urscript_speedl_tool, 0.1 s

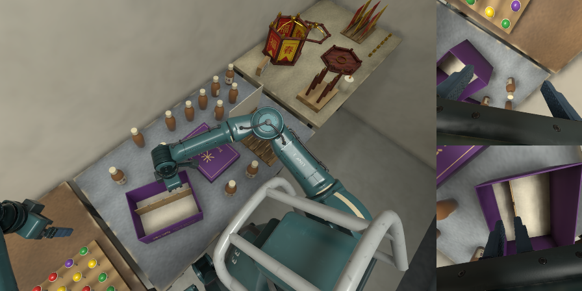R -130 817 282, 0 100 1, 43 1 -90, 17. L -434 689 118, 6 99 11, -90 1 43, 110. Base. Camera 1008, 4 88 47, 100 -4 0

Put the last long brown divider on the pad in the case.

speedl(in_tool([0.235, -0.061, 0.020, -0.02, 0.00, -0.16]), a=5) # right
rq_move(203) # right
speedl(in_tool([0.000, 0.000, 0.000, 0.00, 0.00, 0.00]), a=5) # left
rq_move(0) # left
set_base([0.000, 0.000, 0.00])
